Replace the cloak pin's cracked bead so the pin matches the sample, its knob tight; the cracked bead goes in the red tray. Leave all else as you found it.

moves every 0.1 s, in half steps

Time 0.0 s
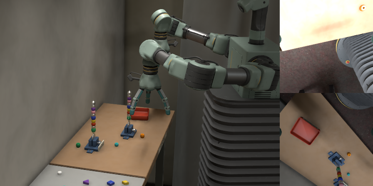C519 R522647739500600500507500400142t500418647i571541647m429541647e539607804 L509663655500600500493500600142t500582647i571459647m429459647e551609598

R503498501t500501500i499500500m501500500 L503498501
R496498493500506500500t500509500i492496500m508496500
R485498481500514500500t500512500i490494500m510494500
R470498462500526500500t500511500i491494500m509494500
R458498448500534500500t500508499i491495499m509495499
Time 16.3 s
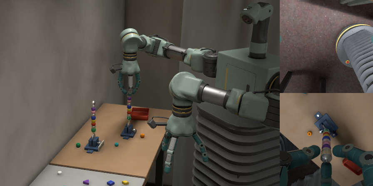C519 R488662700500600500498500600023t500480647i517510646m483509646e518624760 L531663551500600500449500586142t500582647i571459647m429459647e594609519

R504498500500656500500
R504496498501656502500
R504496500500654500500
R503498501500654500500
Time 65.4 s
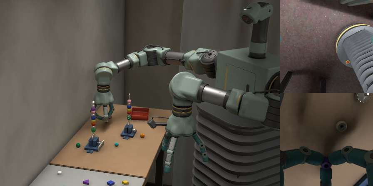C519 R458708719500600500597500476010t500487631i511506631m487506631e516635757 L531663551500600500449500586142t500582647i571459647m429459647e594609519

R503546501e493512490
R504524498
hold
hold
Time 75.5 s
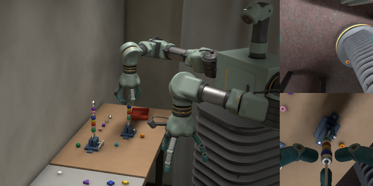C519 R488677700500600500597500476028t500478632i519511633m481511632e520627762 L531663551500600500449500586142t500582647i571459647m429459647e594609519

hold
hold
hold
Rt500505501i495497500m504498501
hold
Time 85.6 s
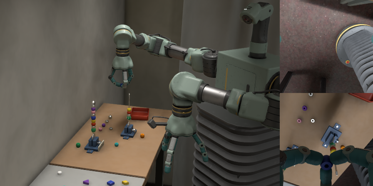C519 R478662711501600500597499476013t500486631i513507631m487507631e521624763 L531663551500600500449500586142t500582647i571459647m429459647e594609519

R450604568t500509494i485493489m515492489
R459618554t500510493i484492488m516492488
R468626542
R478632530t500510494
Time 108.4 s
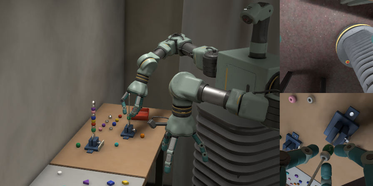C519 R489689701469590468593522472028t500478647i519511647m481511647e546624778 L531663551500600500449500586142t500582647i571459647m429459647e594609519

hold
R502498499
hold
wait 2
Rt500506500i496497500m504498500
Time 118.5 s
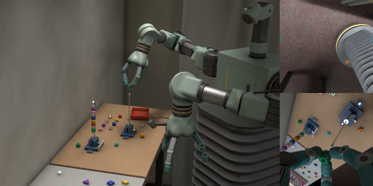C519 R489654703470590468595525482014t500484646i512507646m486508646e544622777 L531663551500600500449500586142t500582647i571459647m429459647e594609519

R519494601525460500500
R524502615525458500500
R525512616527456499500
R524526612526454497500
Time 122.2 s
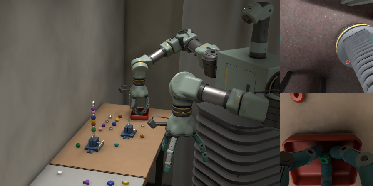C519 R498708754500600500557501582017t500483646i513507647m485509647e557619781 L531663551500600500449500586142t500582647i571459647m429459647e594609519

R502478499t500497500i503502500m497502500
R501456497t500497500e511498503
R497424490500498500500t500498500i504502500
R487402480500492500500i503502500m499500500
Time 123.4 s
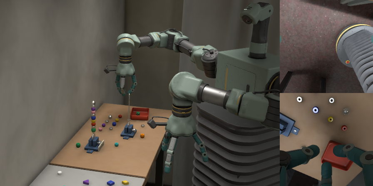C519 R480673733500600500516500599025t500479646i518510646m482511647e540618775 L531663551500600500449500586142t500582647i571459647m429459647e594609519

R437422414500450500500
R436428412500450500500
R435434410500450500500
R435442410500450500500e395518411 Le496500502
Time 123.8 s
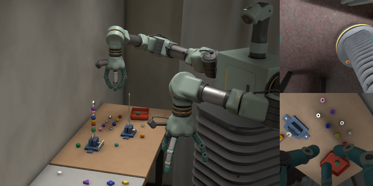C519 R469663720500600500489500599025t500479646i518510646m482511647e523625765 L531663551500600500449500586142t500582647i571459647m429459647e594609519

R434448408500450500500e406492410 Le496498502
R433454407501450502500e416468412 Le495498503
R433460407501450502500e423456410
R431466406501450502500e431448408
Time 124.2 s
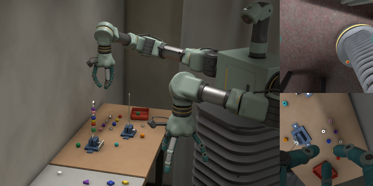C519 R460657707500600500466500594025t500479646i518510646m482511647e509622751 L531663551500600500449500586142t500582647i571459647m429459647e594609519

R430472404501450502500e435444401
R429476402501450502500
R432478400499452503500
R437482397498456501500
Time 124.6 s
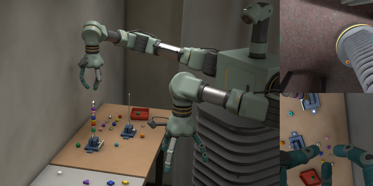C519 R447653690500600500440500580025t500479646i518510646m482511647e500614736 L531663551500600500449500586142t500582647i571459647m429459647e594609519

R446488393498464501500
R454494391500474500500
R463506390501482502500
R469520396501486502500
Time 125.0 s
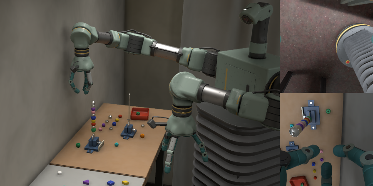C519 R439653673500600500429500570025t500479646i518510646m482511647e493611719 L531663551500600500449500586142t500582647i571459647m429459647e594609519

R477542417
R486558441
R493566467
R500562487
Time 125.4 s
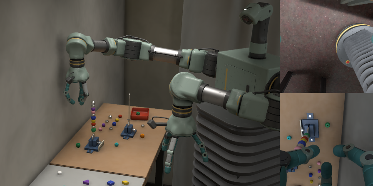C519 R436660664500600501427500568025t500479646i518510646m482511647e490615709 L531663551500600500449500586142t500582647i571459647m429459647e594609519

R503544496
hold
hold
hold
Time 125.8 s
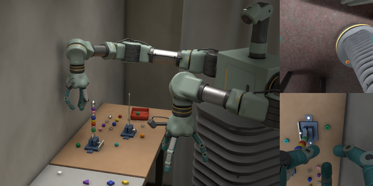C519 R436666664500600500427500568025t500479646i518510646m482511647e490618709 L531663551500600500449500586142t500582647i571459647m429459647e594609519

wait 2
R503496501
Re500482491
Re503466494
Re502458492
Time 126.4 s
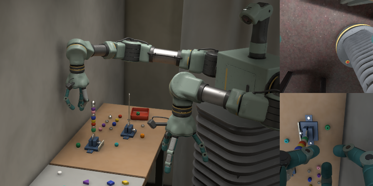C519 R436666664500600500427500568025t500479646i518510646m482511647e490616709 L531663551500600500449500586142t500582647i571459647m429459647e594609519

Re505458493
Re502462487
Re504460486
Re505458484
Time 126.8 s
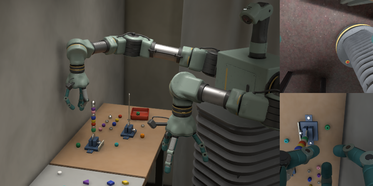C519 R436666664500600500427500568025t500479646i518510646m482511647e491610709 L531663551500600500449500586142t500582647i571459647m429459647e594609519

Re506458481
Re506458478
Re508458477
Re506460474
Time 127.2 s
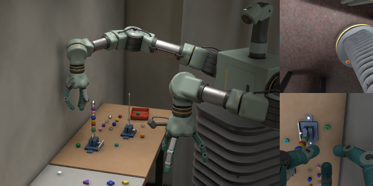C519 R436666664500600500427500568025t500479646i518510646m482511647e492603708 L531663551500600500449500586142t500582647i571459647m429459647e594609519

Re506464474
hold
hold
hold
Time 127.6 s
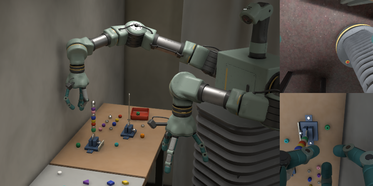C519 R436666664500600500427500568025t500479646i518510646m482511647e493598706 L531663551500600500449500586142t500582647i571459647m429459647e594609519

hold
hold
R503514501
R501532502500502500500e489536497
R499558503
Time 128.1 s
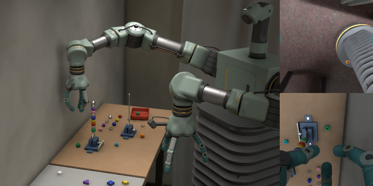C519 R436669664500600500427500568025t500479646i518510646m482511647e493599706 L532663551500600500449500586142t500582647i571459647m429459647e594609519

R497574504500504500500
R497584504
R499586503498504501500
R503588501498506501500
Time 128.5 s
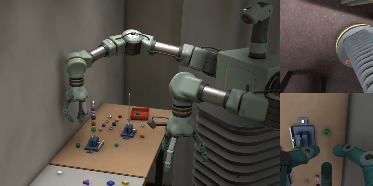C519 R435681664500600500428500569025t500479646i518510646m482511647e491607706 L531663551500600500449500586142t500582647i571459647m429459647e594609519

R503588501
R504588500500506500500
R503586501500506500500
R504578498
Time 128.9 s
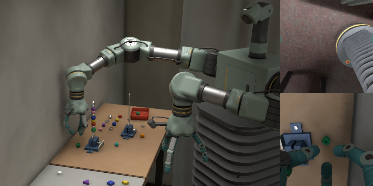C519 R435695664500600500430500572025t500479646i518510646m482511647e489615705 L531663551500600500449500586142t500582647i571459647m429459647e594609519

R504564500500504500500
R504540500
R503520501
hold
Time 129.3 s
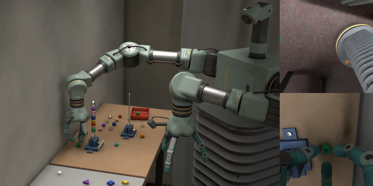C519 R435704664500600500432500573025t500479646i518510646m482511647e489620704 L531663551500600500449500586142t500582647i571459647m429459647e594609519

hold
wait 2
R505510502501506502500
R505522502501512502500
R505534502
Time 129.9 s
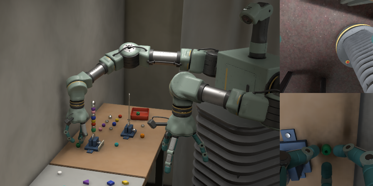C519 R435704664500600500432500574025t500479646i518510646m482511647e489621704 L531663551500600500449500586142t500582647i571459647m429459647e594609519

R503534501
R503526501
hold
hold
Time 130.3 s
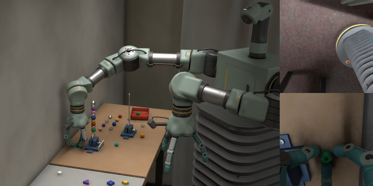C519 R435710664500600500435500576025t500479646i518510646m482511647e488624703 L531663551500600500449500586142t500582647i571459647m429459647e594609519

hold
hold
Rm499500500
hold
R504498500
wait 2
Rt500503500i497498500m503498500
Rt500504500i496497500
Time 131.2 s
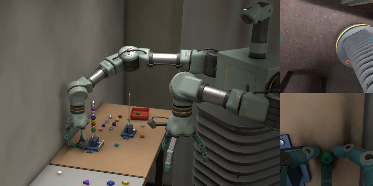C519 R435710664500600500435499576023t500481646i517510646m483510646e488624703 L531663551500600500449500586142t500582647i571459647m429459647e594609519

Rt500504500m504497500
Rt500504500i496498500m504497500
Rt500504500i496498500m504498500
Rt500499500i499500500m501500500
Rt500503498i495497497m505497497
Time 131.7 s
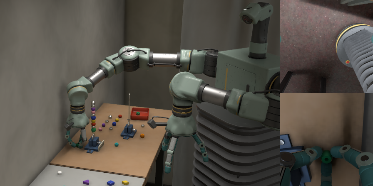C519 R435710664500600500435499576016t500484647i514508647m486508647e488624703 L532663551500600500449500586142t500582647i571459647m429459647e594609519

R503500501t500506497i491495495m509495495
R503496501t500509496i489494494m511494494
R503478501
R504454503i491495495
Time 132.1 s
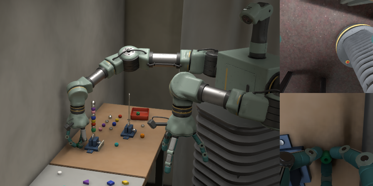C519 R435710664500600500435500576014t500485646i513507646m487508646e488624703 L531663551500600500449500586142t500582647i571459647m429459647e594609519

R503424501t500506497i492496496m508495496
R505402502t500505498i494496497m506495497
R504388500
R504382500
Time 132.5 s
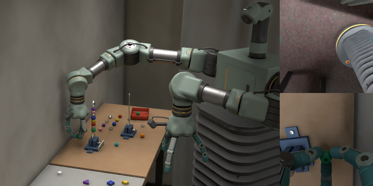C519 R435698664499600500435499576014t500484646i513507646m486508646e489617706 L531663551500600500449500586142t500582647i571459647m429459647e594609519

R504380500
R504378500
R507372501
R507364501
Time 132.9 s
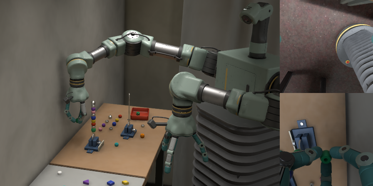C519 R435679664499600500435499576014t500484646i513507646m486508646e491607707 L531663551500600500449500586142t500582647i571459647m429459647e594609519

R509360500
R512360505499502498500e515442490
R523374522500510500500
R537396543500518500500
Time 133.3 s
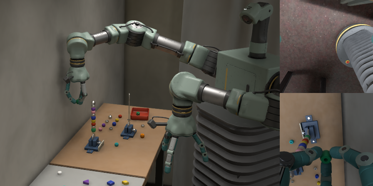C519 R436658665500600500436500577014t500484646i513507646m486508646e494596708 L531663551500600500449500586142t500582647i571459647m429459647e594609519

R560430572500532500500
R577458590500540500500e537492614
R590480594499548498500e541512626
R597492586499550498500
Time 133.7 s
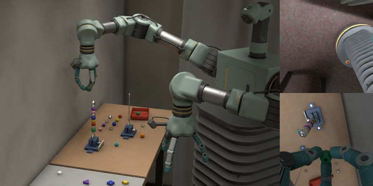C519 R446649677499600500452500588014t500484646i513507646m486508646e500593725 L532663551500600500449500586142t500582647i571459647m429459647e594609519

R603498572500552500500t500506497m508495496
R606502561502552499500t500507497i492495496m509494495
R611502553502552499500
R612504551502552499500t500508496i491495495m510494494
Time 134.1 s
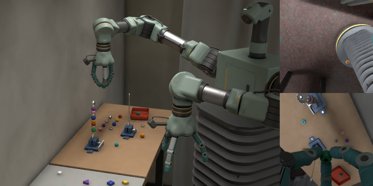C519 R462650688499600500478500598014t500484646i513507646m486508646e508597742 L531663551500600500449500586142t500582647i571459647m429459647e594609519

R615504552500552500500
R612504551499552498500
R605510547499552498500m509493495
R594518542499546498500
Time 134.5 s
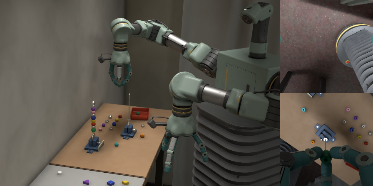C519 R479651696499600500506500600014t500485646i512507646m487508646e516605755 L531663551500600500449500586142t500582647i571459647m429459647e594609519

R569530531502534499500
R545538519
R523532508
hold
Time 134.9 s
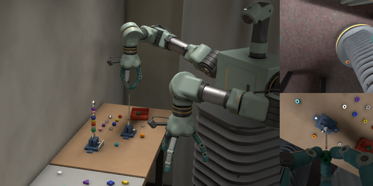C519 R488655700500600500520500598014t500485646i512507646m486507646e520612761 L531663551500600500449500586142t500582647i571459647m429459647e594609519

hold
hold
hold
R502504499
R500512500i492494496
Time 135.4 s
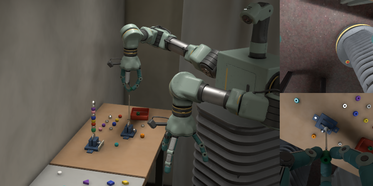C519 R488657700500600500521500598014t500485646i512507646m486507646e520613761 L531663551500600500449500586142t500582647i571459647m429459647e594609519

R500518500
R500520500
R502526499498500501500
R503538501
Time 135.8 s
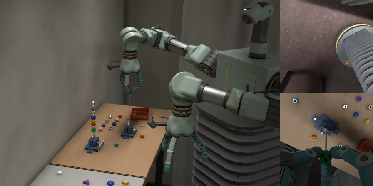C519 R488661700500600500521500598014t500484646i513507646m486507646e520614761 L531663551500600500449500586142t500582647i571459647m429459647e594609519

R503560501
R503580501
R503594501
R504598498
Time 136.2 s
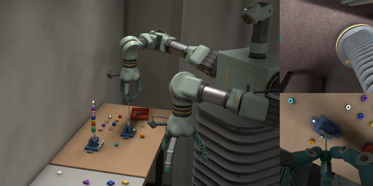C519 R488672700500600500521500598014t500484646i513507646m486507646e521618762 L531663551500600500449500586142t500582647i571459647m429459647e594609519

R504586498
R504568498
R503542501
hold
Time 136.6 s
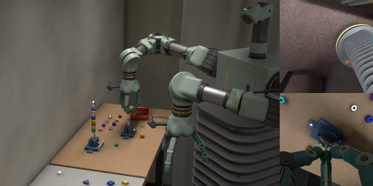C519 R488684700500600500521500598014t500484646i513507646m486507646e520621762 L531663551500600500449500586142t500582647i571459647m429459647e594609519

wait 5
R502496499
hold
R502494499
hold
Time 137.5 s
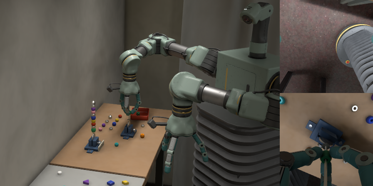C519 R488686700500600500521500598014t500484646i513507646m486507646e521621762 L531663551500600500449500586142t500582647i571459647m429459647e594609519

hold
R502496499
hold
Rt500506497i494496496m507495496
R502498499500498500500t500502499i498499499m502498499
R502496499500496500500t500499500i501500500m499500500
Rt500498500i502501500m498501500
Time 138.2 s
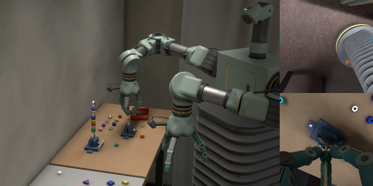C519 R488685700500600500520500598015t500484646i513507646m486508646e520621762 L531663551500600500449500586142t500582647i571459647m429459647e594609519

R502494499500500500500t500497500i503501500m498501500
R504478498500508500500t500496500i503502500m497502500
R504458500500516500500t500498500
R504422500500526500500t500498500i503502500
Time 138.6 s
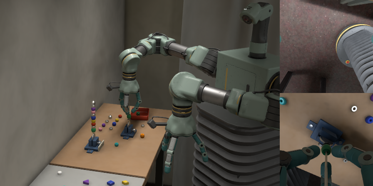C519 R487683699500600500522500597023t500480646i516509646m482510646e520620762 L531663551500600500449500586142t500582647i571459647m429459647e594609519

R504394500500534500500
R503372501500542500500i502501500m499501500
R504368500500542500500t500499500
R504384500500538500500
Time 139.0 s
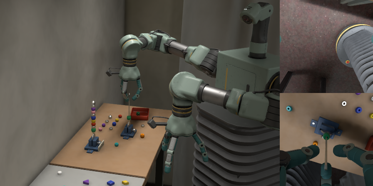C519 R488666700500600499541501591026t500479646i518510646m481511646e520617762 L531663551500600500449500586142t500582647i571459647m429459647e594609519

R504410500502528499500
R502444499502518499500
R502470499
hold
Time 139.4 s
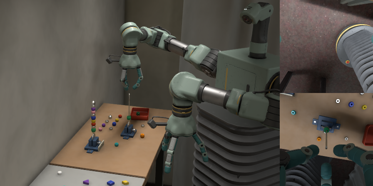C519 R488655700500600500552500585027t500478646i518511646m481511646e519613760 L531663551500600500449500586142t500582647i571459647m429459647e594609519

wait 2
Rt500499501i501501501
Rt500491503i508505503m493504503
R504498500t500472506i525514506m476514506
Rt500457504i541524503m459524503
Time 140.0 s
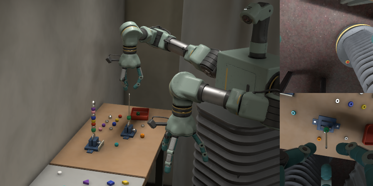C519 R488655700500600500553500585036t500473648i523513648m478513648e519613760 L531663551500600500449500586142t500582647i571459647m429459647e594609519

Rt500451497i544525497m456525497
Ri531518494m469518494
Rt500481495
hold
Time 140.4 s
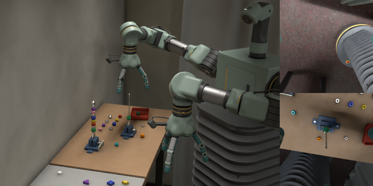C519 R488655700500600500553500585139t500422648i567539648m433539648e519613760 L531663551500600500449500586142t500582647i571459647m429459647e594609519

hold
hold
R514496513500510500500t500504500i498499500m502499500
R525496530500520500500t500513500i491495500m510495500
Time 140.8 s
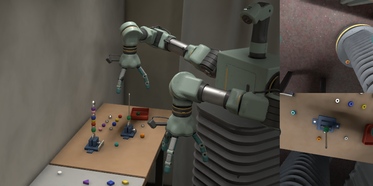C519 R488655700500600500553500585142t500418647i570541647m430540647e519613760 L531663551500600500449500586142t500582647i571459647m429459647e594609519

R539496547500532500500i490494500m510494500
R549496560500540500500t500510500i490495500m510494500
R556498565500544500500t500507500i491495500m509494500
R556498565500548500500t500506500i491495500m510494500
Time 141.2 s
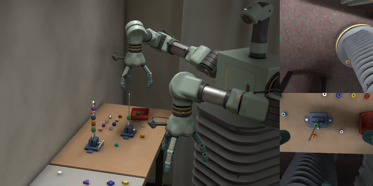C519 R494655708500600500568500573118t500432647i558534647m443533647e526620766 L531663551500600500449500586142t500582647i571459647m429459647e594609519

R554506562500548500500t500505500i491494500m510495500
R548514556500550500500t500506500i491494500m510495500
R542532548500548500500t500507500i490494500m510495500e553544530
R533548539502548499500t500508500i490495500m510494500
